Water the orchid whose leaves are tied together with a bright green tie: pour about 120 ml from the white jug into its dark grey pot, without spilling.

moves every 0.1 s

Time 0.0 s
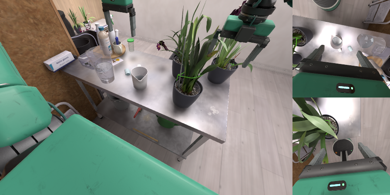C551 R572555335499600500589501454110e626513261 L473548379501600501411500546110e400489319

R500499498 L500499498
R500498498 L501497498
R501495498e500497501 L501494498e503495502
R501490498e500491501 L501489498e503490502
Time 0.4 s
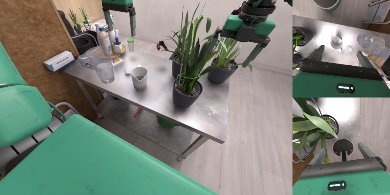C551 R572555335499600500589500454110e626513261 L473547379501600500411500546110e400489319

R501485498e500486502 L500484498e502485502
R500480498e499483502 L500480498e503481502
R500476498e499480502 L500477498e503479502
R500473498e498478501 L501473498e504478502
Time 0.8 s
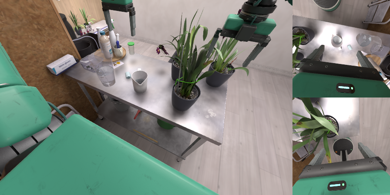C551 R572554335499600500589500454110e626514261 L473547379501600500411500546110e400490319

R500475498e499479501 L501474498e504478502
R501476498e499480502 L501475498e503478502
R501477499e499480502 L500477499e503478502
R501478499e499480502 L500478499e503479502
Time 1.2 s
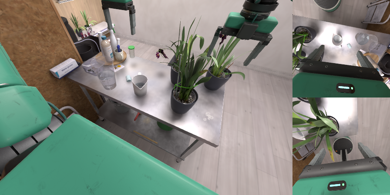C551 R572553335499600500589500454110e626513261 L473546379501600500411500546110e400490319

R500480498e500481501 L500480498e503480503
R500479498e500480501 L501478498e503479503
R500478498e499480502 L501477498e503478502
R501478498e499480502 L500478498e503479502
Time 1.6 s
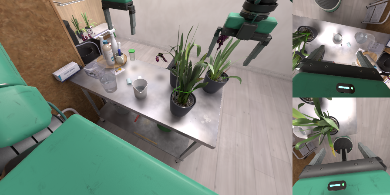C551 R571553335499600500589500454110e626513261 L473546379501600500411500546110e400490319

R501478498e499481501 L500478498e503480502
R501479498e499482502 L501479498e503481502
R500480498e499482502 L501479498e503481503
R500481498e500482502 L500480498e503480503
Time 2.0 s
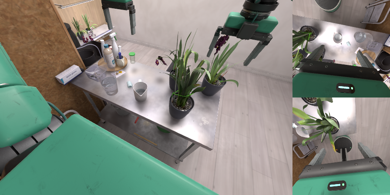C551 R571553335499600500589500454110e626513261 L473546379501600500411500546110e400490319

R500480498e500481502 L500479498e503479502
R501479498e499481502 L501479498e503479502
R501478498e499480501 L501478498e503480503
R501478498e499480502 L501478498e503480502
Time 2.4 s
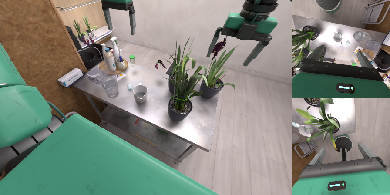C551 R572553335499600500589500454110e626513261 L473546379501600500411500546110e400490319

R500479498e499481502 L500479498e503480502
R500480498e500482502 L500479498e503480502
R500479498e500482502 L500479498e503480503
R501478498e500481502 L501478498e503479503
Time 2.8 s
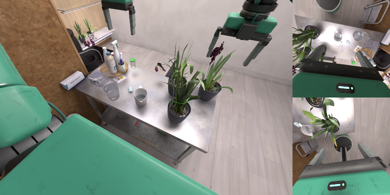C551 R571553335499600500589500454110e626514261 L473546379501600500411500546110e400490319

R501479498e500480501 L501479497e503478503
R501483498e500481502 L501482497e503479503
R501488498e500487502 L500487498e503485503
R500493498e500494502 L500493498e503492503
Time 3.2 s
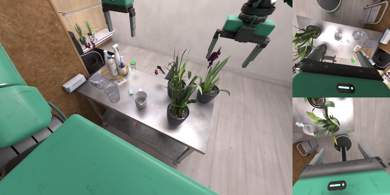C551 R572555335499600500589500454110e626513261 L473548379501600501411500546110e400490319

Le503498503
hold
R501499498 L501498498
hold
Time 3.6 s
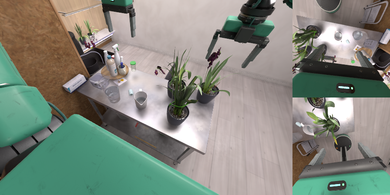C551 R571555335499600500589500454110e626513261 L473548379501600500411500546110e400489319

hold
L494504493500498500460
L485511487500496500460
L475519481499494499460
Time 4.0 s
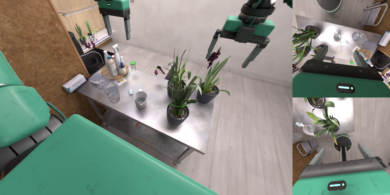C551 R571555335499600500589501454110e626513261 L468552376501600500410500543076e396491317

L468525477499492499460
L464529475498490499467
L464531475498488499500
L465533475498488499500
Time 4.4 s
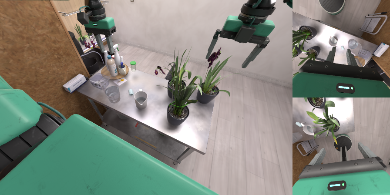C551 R572555335499600500589500454110e627513261 L453565366503600498404504528036e380502311

L466533476497487499500
L468534477497486499500
L470534479498486500500
L472535482497485500500e477534483
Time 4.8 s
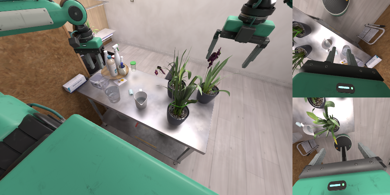C551 R572555335499600500589500454110e627513261 L440581357506600496400507507036e364522304

L473537484497483499500e486510478
L477536487497481499500e492495479
L482534490497481499500
L488533496497482499500
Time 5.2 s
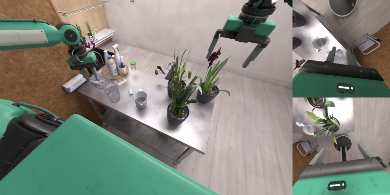C551 R572555335499600500589501454110e627513261 L431596354510599493403509479036e359522295

L493532502497482499500
L497530507497482498500
L501528510497481498500
L506526512497482499500
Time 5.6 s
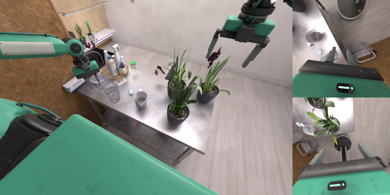C551 R572555335500600500589500454110e626513261 L430610357515598491412509453036e359526297

L511525514497482499500
L515524517498482498500
L517523521498482498500
L521522525498482498500
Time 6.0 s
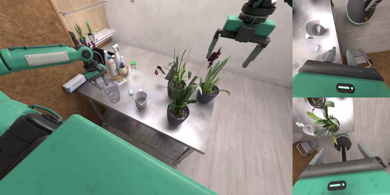C551 R572555335499600500589500454110e626513261 L436620367520598492428509431036e359545306

L523522527498482499500
L525522530498481499500
L528521531497481498500
L530521532498482498500
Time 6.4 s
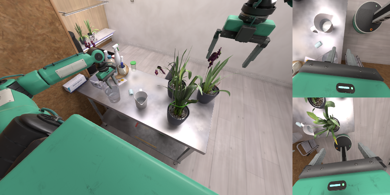C551 R572555335500600500589500454110e627513261 L447630380526596493451507413036e368579314

L532521535498482499500
R501499497 L533521536498482499500
L533521537498482499500
L533521538499482498500
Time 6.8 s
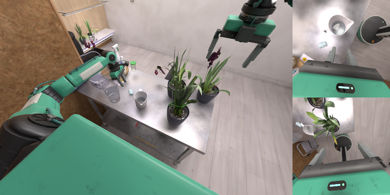C551 R572555335499600500589500454110e626513261 L460641397529596496477503403036e385597324

L532521538499483498500
L531521537499483499500
L530521536499484499500
L524517529499487499500
